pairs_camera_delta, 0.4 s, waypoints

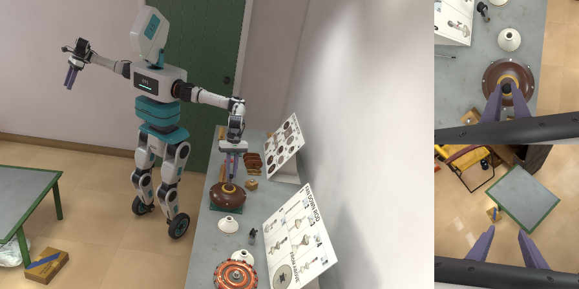R -868 -342 1871, -42 89 20, -58 -43 70, 56. L 66 145 1538, -7 96 26, -98 -1 -21, 21. Base. Camera 1024, 11 -87 -48

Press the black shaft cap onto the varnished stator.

R: rotation rx=+0.0 ry=+0.0 rz=-0.1 | L: position x=-2 y=+15 z=+8 rotation rx=-0.1 ry=+0.0 rz=+0.0 grip=-11 | base forward=+0 left=+0 turn_left=+0.0
